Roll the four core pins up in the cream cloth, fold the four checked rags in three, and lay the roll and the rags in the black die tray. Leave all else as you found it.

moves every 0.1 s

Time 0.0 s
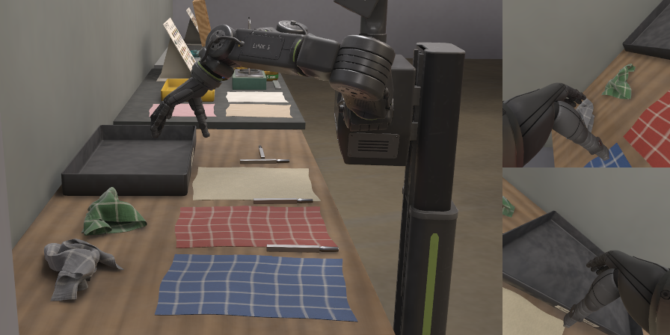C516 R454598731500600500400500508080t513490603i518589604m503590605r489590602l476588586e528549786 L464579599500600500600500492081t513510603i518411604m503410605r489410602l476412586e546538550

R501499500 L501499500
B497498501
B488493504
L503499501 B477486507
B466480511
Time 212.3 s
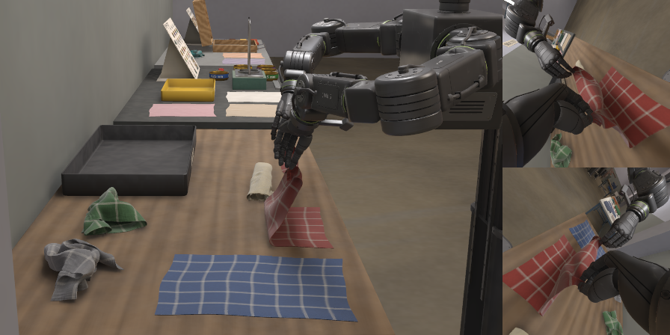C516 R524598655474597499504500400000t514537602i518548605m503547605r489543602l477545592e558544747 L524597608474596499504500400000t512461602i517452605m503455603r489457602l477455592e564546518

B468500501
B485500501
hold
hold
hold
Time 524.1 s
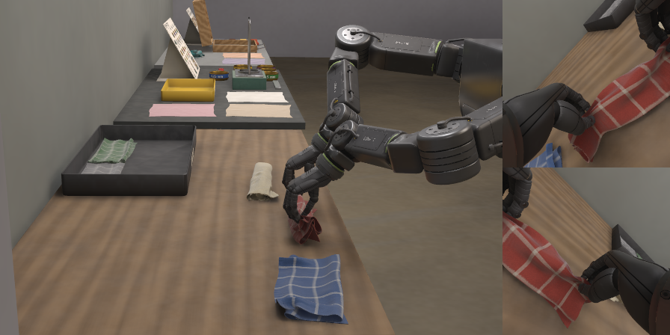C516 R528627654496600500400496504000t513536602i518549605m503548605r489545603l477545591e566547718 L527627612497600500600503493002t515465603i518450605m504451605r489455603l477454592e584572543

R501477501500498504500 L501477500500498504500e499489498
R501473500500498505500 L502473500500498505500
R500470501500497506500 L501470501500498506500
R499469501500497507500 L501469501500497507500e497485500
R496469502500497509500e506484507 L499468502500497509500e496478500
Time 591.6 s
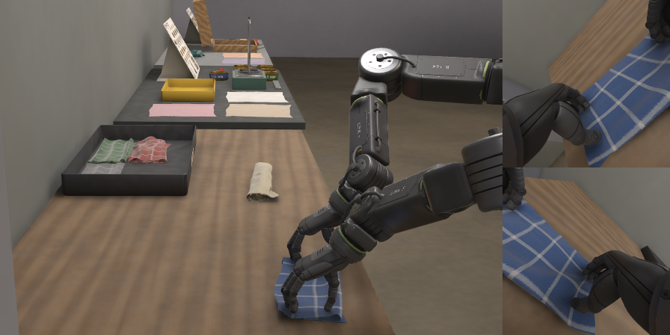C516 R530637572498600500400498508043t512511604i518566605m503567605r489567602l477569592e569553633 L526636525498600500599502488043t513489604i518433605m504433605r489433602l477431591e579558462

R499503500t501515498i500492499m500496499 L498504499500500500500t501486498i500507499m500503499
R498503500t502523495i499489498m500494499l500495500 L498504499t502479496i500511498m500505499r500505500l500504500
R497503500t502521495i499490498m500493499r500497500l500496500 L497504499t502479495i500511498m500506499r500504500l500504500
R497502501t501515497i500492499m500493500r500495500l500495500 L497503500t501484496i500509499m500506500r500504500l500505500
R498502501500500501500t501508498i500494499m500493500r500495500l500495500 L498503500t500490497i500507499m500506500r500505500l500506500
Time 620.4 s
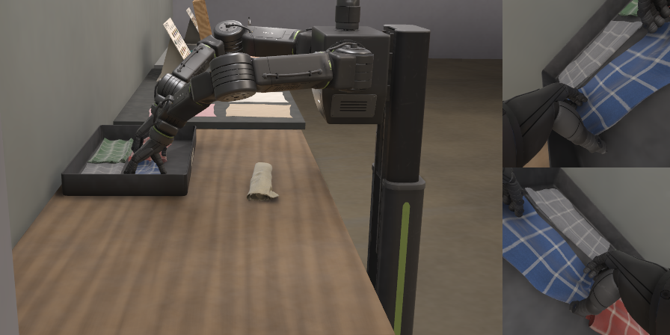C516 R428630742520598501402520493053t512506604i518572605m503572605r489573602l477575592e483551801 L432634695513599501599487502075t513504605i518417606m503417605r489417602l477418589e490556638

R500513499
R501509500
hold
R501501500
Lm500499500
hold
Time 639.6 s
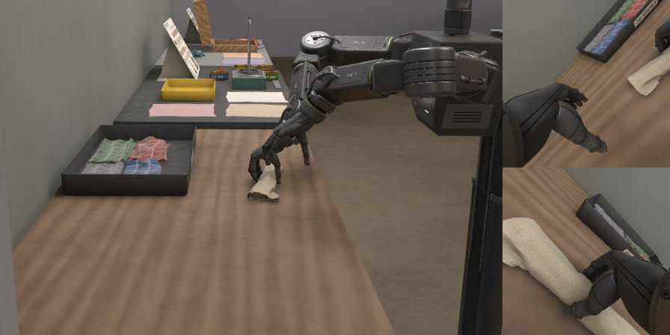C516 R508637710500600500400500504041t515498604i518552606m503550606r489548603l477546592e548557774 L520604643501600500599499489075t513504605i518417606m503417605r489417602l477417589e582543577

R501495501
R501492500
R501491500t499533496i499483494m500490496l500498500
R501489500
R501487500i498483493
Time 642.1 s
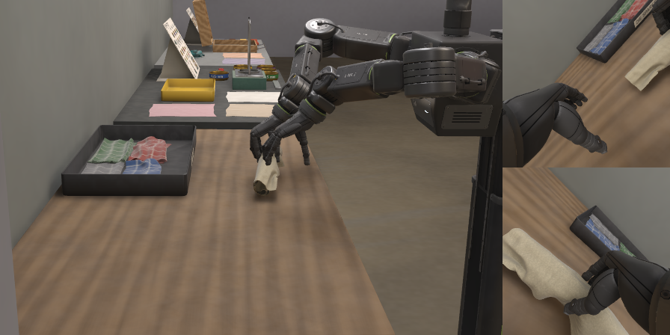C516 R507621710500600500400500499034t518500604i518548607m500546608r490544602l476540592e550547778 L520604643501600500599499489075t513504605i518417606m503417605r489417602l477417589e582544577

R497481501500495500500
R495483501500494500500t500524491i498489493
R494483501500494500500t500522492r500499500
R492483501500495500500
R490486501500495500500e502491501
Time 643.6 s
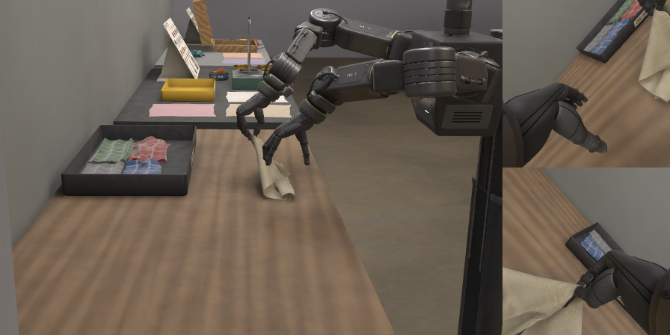C516 R498607711500600500402500482000t516527603i518538604m504533602r490539601l477540592e553540781 L521604643501600500599499489075t513504605i518417606m503417605r489417602l477417589e582543577

hold
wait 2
B496500500
B483500500
B467500500
B455500500
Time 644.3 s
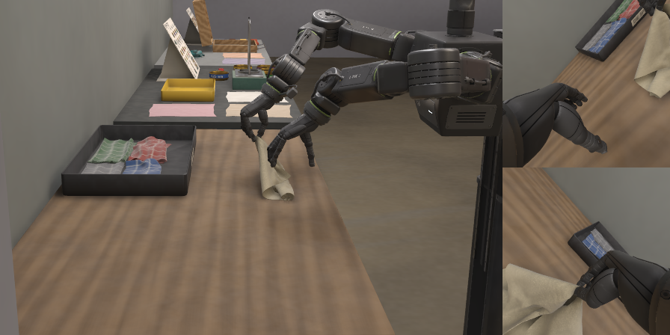C516 R503608711501600500402501482000t516527603i518538604m504532602r490538600l477540592e560540781 L526605643502600500599498489075t513504605i518417606m503417605r489417602l477417589e589543577

B450500500
B454500500
B466500500
B483500500
Ri497485492
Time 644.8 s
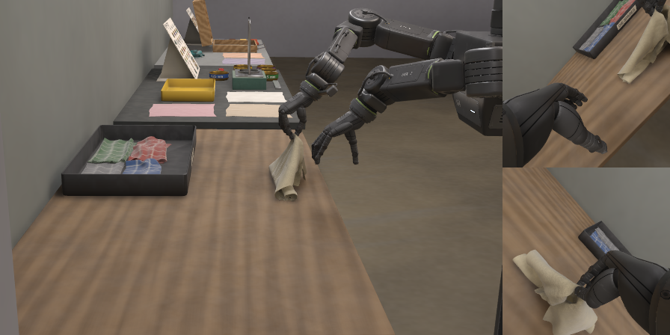C516 R526606712499600500402499482000t516528603i518538604m504532602r490538600l477540592e579540781 L549604644500600500599500489075t513504605i518417606m503417605r489417602l477417589e609543578

hold
hold
Rt500521491
hold
hold
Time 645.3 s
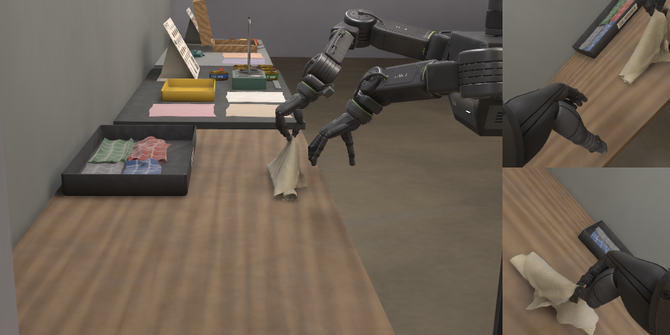C516 R524607711500600500402500482000t516527603i518538604m504532602r490538600l477540592e579540782 L547604643501600500599499489075t513504605i518417606m503417605r489417602l477417589e609543577

hold
hold
hold
hold
hold
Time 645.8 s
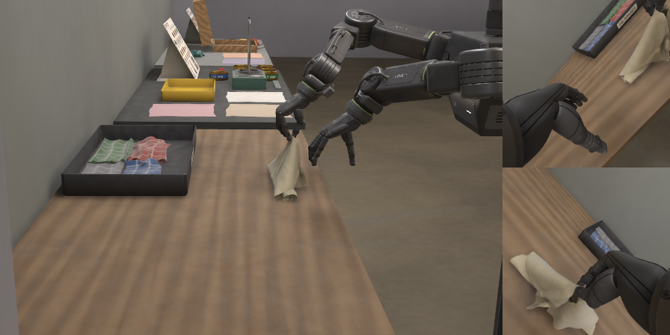C516 R524607711500600500402500482000t516527603i518538604m504532602r490538600l477540592e579540782 L547604644501600500599499489075t513504605i518417606m503417605r489417602l477417589e609543577

hold
hold
hold
hold
hold
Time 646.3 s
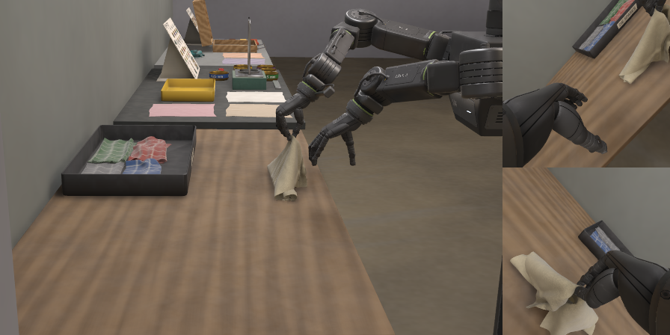C516 R524607711500600500402500482000t516527603i518538604m504532602r490538600l477540592e579540782 L547604644501600500599499489075t513504605i518417606m503417605r489417602l477417589e609543577

hold
hold
hold
hold
hold
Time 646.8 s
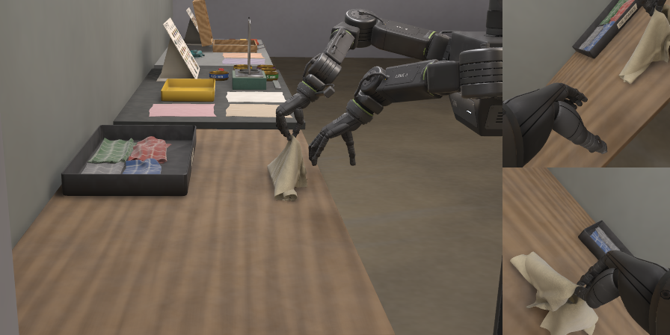C516 R524607711500600500402500482000t516527603i518538604m504532602r490538600l477540592e579540782 L547604644501600500599499489075t513504605i518417606m503417605r489417602l477417589e609543577

hold
hold
hold
hold
hold
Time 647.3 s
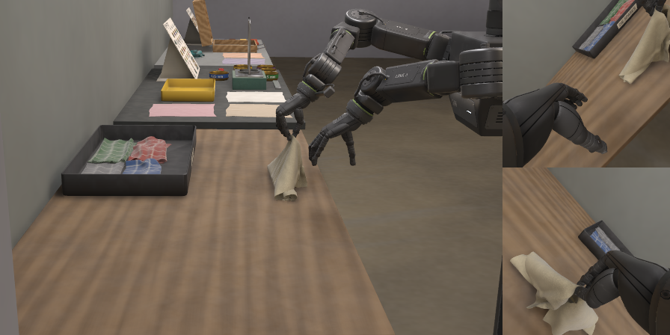C516 R524607711500600500402500482000t516527603i518538604m504532602r490538600l477540592e579540782 L547604644501600500599499489075t513504605i518417606m503417605r489417602l477417589e609543577

hold
hold
hold
hold
R502502501500501501500
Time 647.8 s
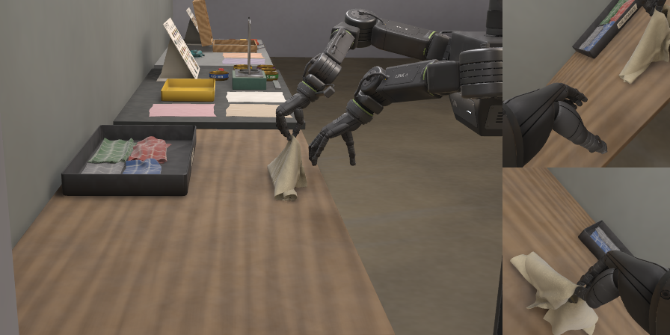C516 R524607711500600500402500482000t516527603i518538604m504532602r490538600l477540592e579540782 L547604644501600500599499489075t513504605i518417606m503417605r489417602l477417589e609543577

R502506501
R503510501500502502500
R503512501500503502500
R504514501500503503500
R504515501499503503500
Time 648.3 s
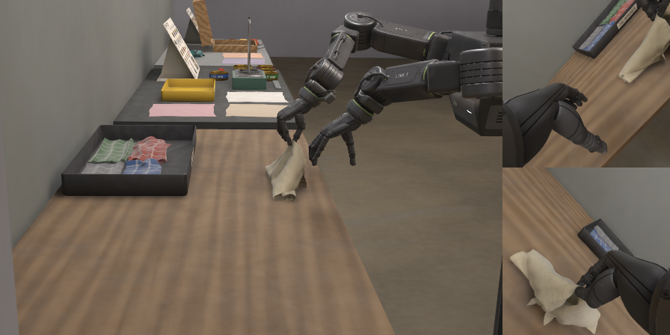C516 R525610712498600500401498485000t516527603i518538604m504532602r490538600l477540592e578542781 L547604644501600500599499489075t513504605i518417606m503417605r489417602l477417589e609543577

R504516501499503504500
R505517501499503504500
R505517501500503505500
R506516500500503505500e497511497
R506515500500503505500e497509496
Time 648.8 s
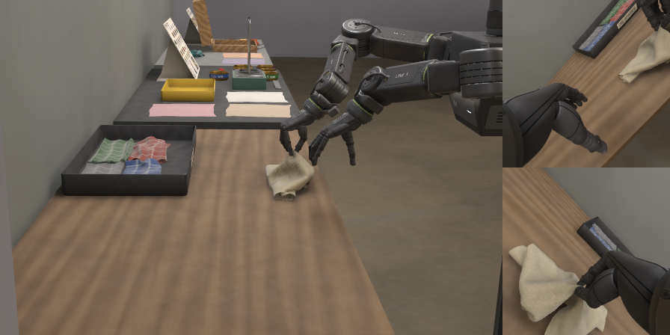C516 R526618712491600499401491490000t516527603i518538604m504532602r490538600l477540592e578548781 L547604644501600500599499489075t513504605i518417606m503417605r489417602l477417589e609543577

R507513500499503504500
R507512501499502504500
R506509500499502503500
R504506501
hold
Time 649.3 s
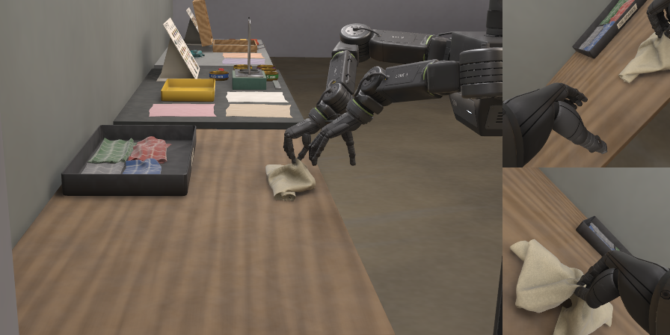C516 R528623712486599499401486493000t516527603i518538604m504532602r490538600l477540592e577551781 L547604644501600500599499489075t513504605i518417606m503417605r489417602l477417589e609543577

hold
hold
hold
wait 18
R501503500
R502507500
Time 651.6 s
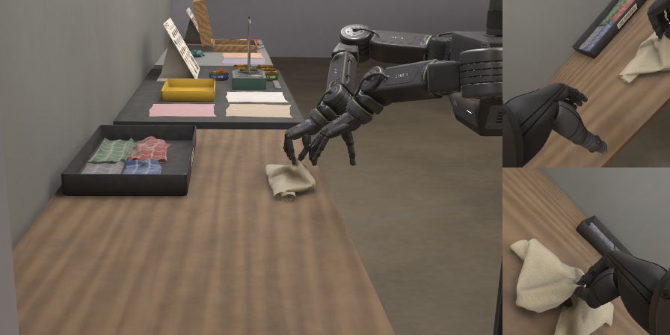C516 R528624712486599499401486493000t516527603i518538604m504532602r490538600l477540592e577551781 L547604644501600500599499489075t513504605i518417606m503417605r489417602l477417589e609543577

R504511501
R505513501
R507514501
R508513501
R511512501
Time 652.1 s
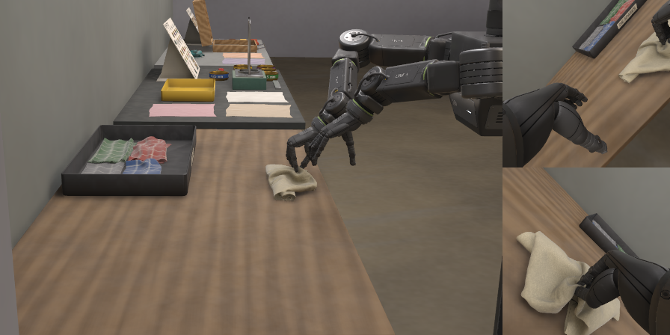C516 R530629712486599499401486493000t516527603i518538604m504532602r490538600l477540592e577555780 L547604644501600500599499489075t513504605i518417606m503417605r489417602l477417589e609543577

R512511501
R515510501501500499500e499504498
R517509501e500504500
R518506501500500498500e500501500
R518504501500500498500
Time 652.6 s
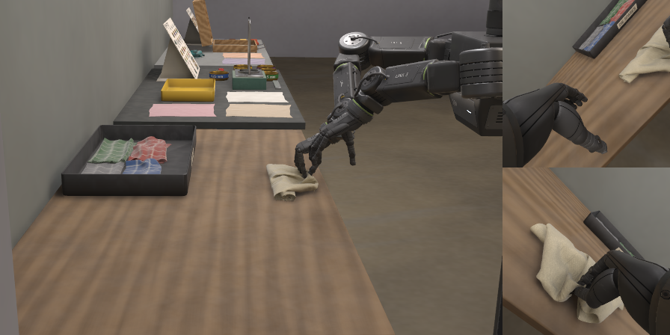C516 R536633712487599499401487493000t516527603i518538604m504532602r490538600l477540592e577557781 L547604643501600500599499489075t513504605i518417606m503417605r489417602l477417589e609543578

R516503502500500498500
R516502501500500498500
R514502501500500498500
R512501501500500498500
R508500501
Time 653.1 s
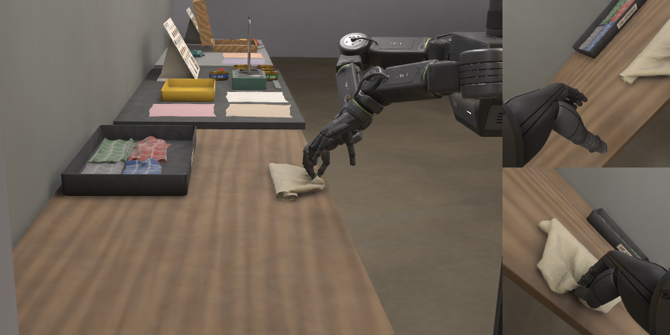C516 R542634712490600499401490493000t516527603i518538604m504532602r490538600l477540592e577558782 L547604644501600500599499489075t513504605i518417606m503417605r489417602l477417589e609544577

hold
hold
hold
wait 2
Rt500519492i498488493m500500499r500501501l500501500
Rt499514497i499496498m500505501r500505501l500503500
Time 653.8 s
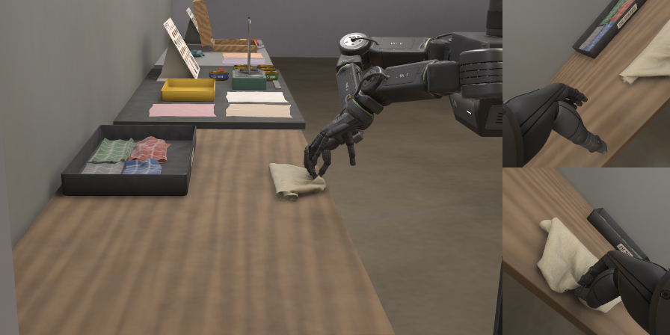C516 R543634712491600499401491493000t516527603i518538604m504533602r490538600l477540592e577558782 L547604644501600500599499489075t513504605i518417606m503417605r489417602l477417589e609544577

R500499501t497502501i500511501m499516503r499511502l500512500
R499499501t497502502i500509501m500514503r500509501l500510500
R499497501t497494502i500515500m500518502r500511501l500510500
R499495500t499488501i500516500m500515501r500513500l499512500
Rt500490500i500511500r500512500
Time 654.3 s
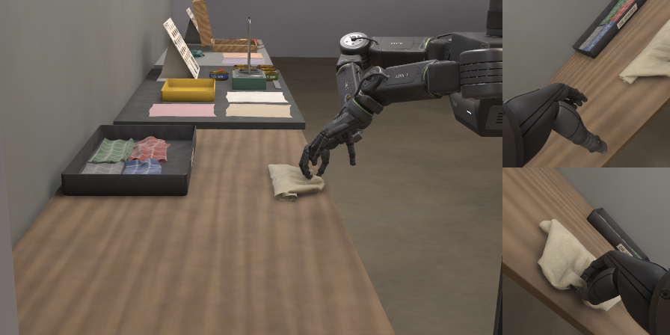C516 R542634712491600499401491493011t513527605i518551605m503551605r490550602l477552592e578558782 L547604644501600500599499489075t513504605i518417606m503417605r489417602l477417589e609544577

Rl500507499
Rl501503499
hold
hold
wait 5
R501493501t500499500i500501500m500501500l500501500 L498502507500499500500m500501500
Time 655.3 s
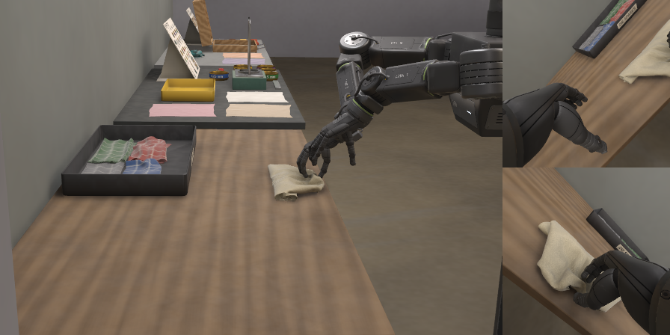C516 R542633712491600499401491493028t513519604i518560605m503560606r490560602l477562591e578557782 L547604644501600500599499490075t513504605i518417606m503417605r489417602l477417589e609544578

R500486502500500499500t500497500i500502500m500502500r500502500l500503500 L494506513t500497500i500501500r500501500l499500500
R499481503500500498500t500494500i500505500m500505500r500505500l500506500 L490509520500498501500t500490501i499505501m500503500
R497481504t500498500i500502500m500502500r500502500l500502500e502484503 L487511524500497501500t500499500i500501500m500501500
R496484506500500498500t500495500i500506500m500505500r500505500l500505500 L486512528500496501500t500494500i500503500m500503500l500499500
R493488510500500498500t500498500i500502500m500502499r500502500l500501500 L484513530t500504499i500499499m500501500r500501500
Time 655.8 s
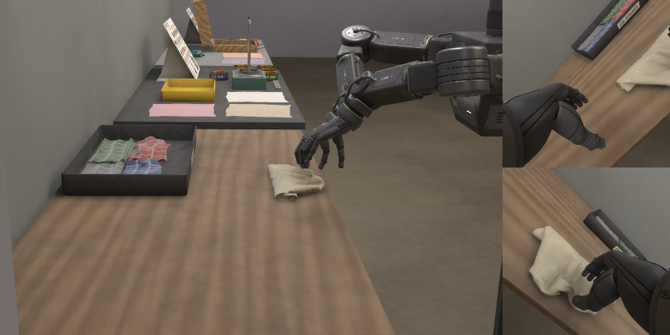C516 R541626714493600499400493493038t513514604i518565605m503565606r490565602l477567592e578552784 L542609652501600500600499493065t513498605i518420606m503420605r489418602l476418589e600544584

R490492515501501497500t500494500i500506500m500506499r500506500l500505500 L483514533500497501500t500498500m500502500
R486494520t500498500i500501500m500502500r500502500l500501500 L481514536501497501500t500504499i500499499m501500500r500501500l500501500e467504536
R482495525500501498500t500494500i500506500m500506500r500506500l500504500 L481514538501497501500m501500500r500501500e468505538
R480495528500501498500t500498500i500502500m500502500r500502500 L481514538500497500500t500502499i500501500m500500501r500501500
R478496530500501497500t500494500i500506500m500506500r500506500l500504500 L481514537500497500500m499500500r500501500l501502501
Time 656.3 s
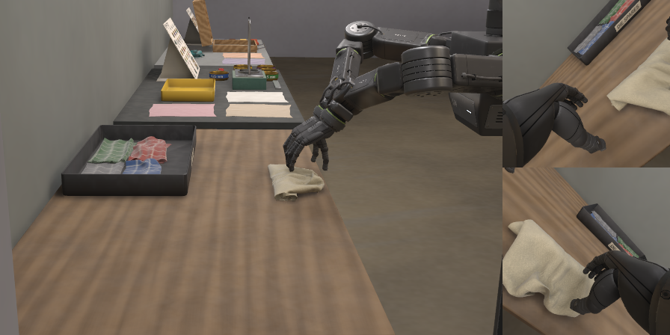C516 R534624723497600500400497494049t512509604i518570605m503570605r490571602l477572592e582549789 L534615667501600500600499498069t513501604i518420605m504420606r490419602l476419589e586546599

R477496529t500498500i500502500m500502500r500502500 L481515534500497501500t500499500i500501500m499501500r500501500
R477497527500501498500t500494500i500506500m500505500r500506500l500503500 L482517531500497501500i500501500r500501500
R479499524500502498500t500498500i500502500m500502500r500502500l500501500 L483518528500497501500i500501500m500501500r500501500l499500500
R481504521t500495500i500504500m500504500r500504500l500503499 L486520524r500501500l499499500
R483509517t500497500l500503499 L487521520501498501500t500499500i500501500r500501500
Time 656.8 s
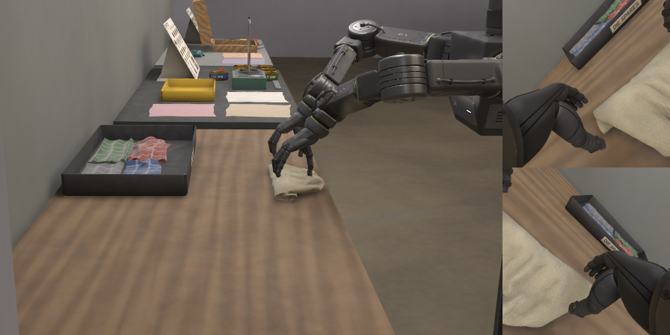C516 R524624734500600500400500496060t512503605i518576605m503576605r489576602l477576591e585549793 L526623680500600499600500502067t513500604i518421605m503421605r490420602l476420590e578552613

R486513513t500497500i500503500m500503500r500503500l500504499 L489520515501498501500e491514523
R488514510e496506495 L492519512
R493510507 L495512507
R497505503
hold
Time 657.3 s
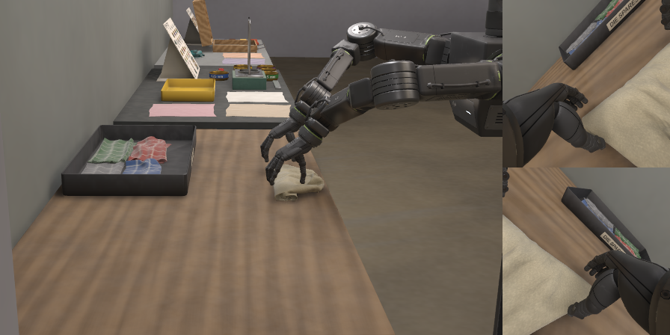C516 R520629737500600500400500496064t512501605i518578605m503578605r489579602l477579590e585551793 L523629684500600500600500503065t513500604i518422605m503421605r490421602l476420590e576556620

L501500499500500500500
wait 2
L501499500
hold
R501499498
hold
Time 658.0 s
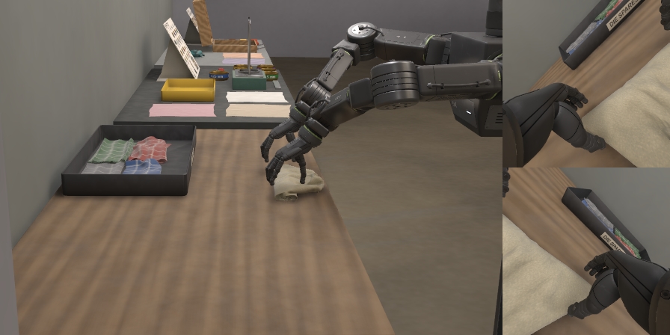C516 R520629737500600500400500496064t512501605i518578605m503578605r489579602l477579590e584551793 L523629684500600500600500503065t513500604i518422605m503421605r490421602l476420590e575557620

hold
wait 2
R501502499 L501503499
R501506499 L502506499
R501509499 L502509499
R501511499 L501511500
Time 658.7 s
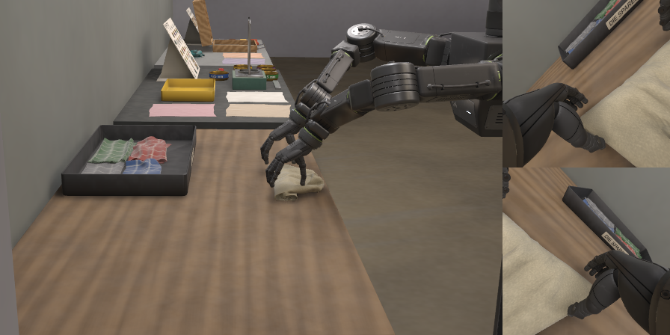C516 R520630737500600500400500496064t512501605i518578605m503578605r489579602l477579590e584552792 L523630684500600500600500503065t513500604i518422605m503421605r490421602l476420590e575558620

R502512499 L501512500
R502512499 L501513500
R501511499 L501512499
R501510499 L502510499
hold
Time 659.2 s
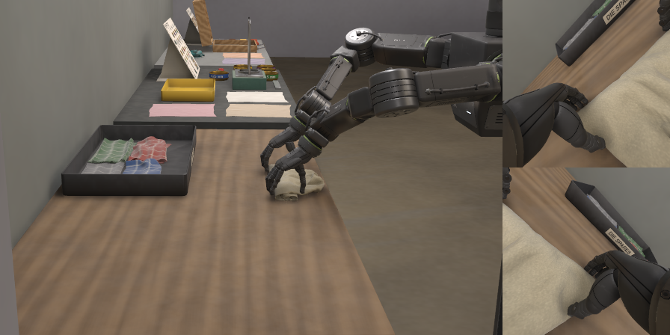C516 R520636736500600500400500496064t512501605i518578605m503578605r489579602l477579590e583555791 L523636684500600500600500503065t513500604i518422605m503421605r490421602l476420590e575561621

L501502500
L501500500
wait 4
L501499499
L501499498
hold
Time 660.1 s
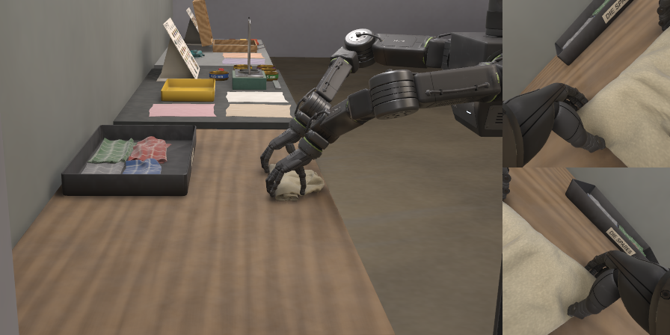C516 R520636736500600500400500496064t512501605i518578605m503578605r489579602l477579590e583556791 L523636684500600500600500503065t513500604i518422605m503421605r490421602l476420590e575562621

hold
hold
Rt500502500i500497500m500497500r500497500l500497501 L500499500t500496500i500504500m500503500r500503500l500502501
R501499500t500505500m500498500r500494500l500495502 L500499501t500494501m500501500r500507500l501506502
Rt501517500i499491501m501495500r500494500 Lt500482500i500510501m500505500r500507500l501506502
Rt500503500i500496500l500498501 Lt500495500i500505500r500503500l500503501
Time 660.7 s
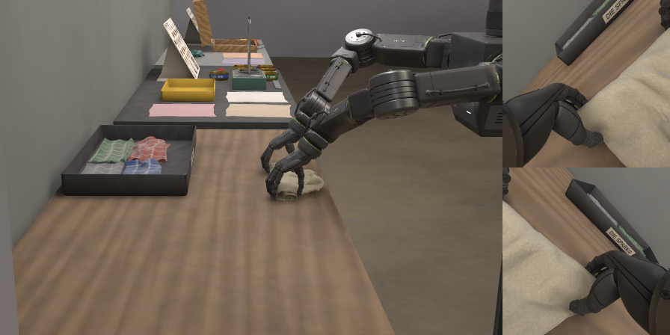C516 R520636737500600500400500496055t513507605i518574606m503575605r489574602l477575592e583556791 L523636684500600500600500503055t513493605i517427605m503423605r490427602l477425592e575562621

Rt500502500i500496500m500495500r500497500l500497500 Lm500505500r500503500l500503500
Rt500507499i500497500r500495500l500495500 Lt500498500i500502500m500501500r500504500l500504500
Rt501524495i500489499m500494499 Lt501483498i500508500m500504500r500505500l500505500
Rt503536489i499482497m500490498r500496500l500497500 Lt502472494i500514499m500506499r500504500
Rt503533488i500480496m500487498r500494500l500494500 Lt503464487i500520496m501512498r500505500l500504500
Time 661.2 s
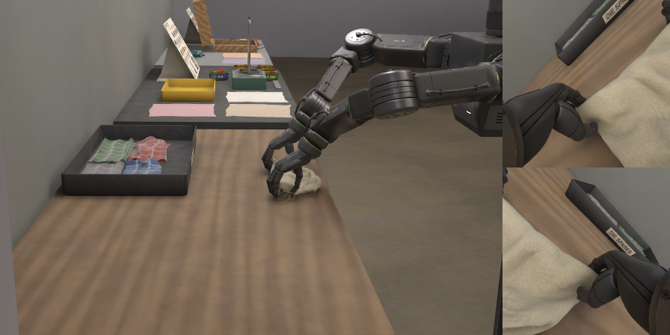C516 R520636737500600500400500496012t514536599i517557604m503564604r490567602l477569592e583556791 L523636684500600500600500503022t514470602i517440605m503432605r490433602l477431592e575562621

Rt502518493m500488499r500491500l500491500 Lt503472488i500518495m501513498r500508500l500507500
Rt500501501i500494499r500489500l500490500 Lt501487495i500512497m500510499r500509500l500509500
Rt499496503i500495499r500491500l500491500 Lm500507499r500509500l500509500
Rt499493504i500497500m500498501r500493500 Lt500497500i499509498m500504500r500507500l500507500
Rt499497503i500496500m500498501l500496500 Lt500495499i499511498m500504500r500505500l500505500
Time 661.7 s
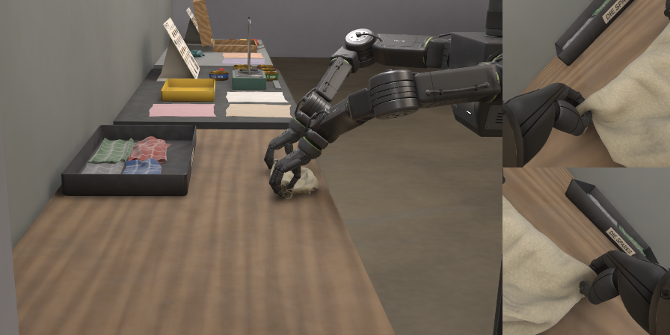C516 R520636737500600500400500496003t514538600i518552604m503555604r489554602l477556592e583556791 L523636684500600500600500503001t515458598i518446604m504444603r490445602l477443592e575562621

Rt501511496i499490497m500495499r500497500l500497500 Lt502486493i499517495m500506499r500504500l500504500
Rt503521489i499486495m500492498r500497500l499497500 L501499499t502483490i499518493m500506498r500503500l500503500
Rt503522487i499485494m500492497r500497500l499497500 Lt502482489i499519492m500507498r500503500l500503500
R501498500t503522487i500484494m500492498r500497500l500497500 Lt502482489i499520492r500503500l500503500
Ri500483493m501492497 Lt503482489
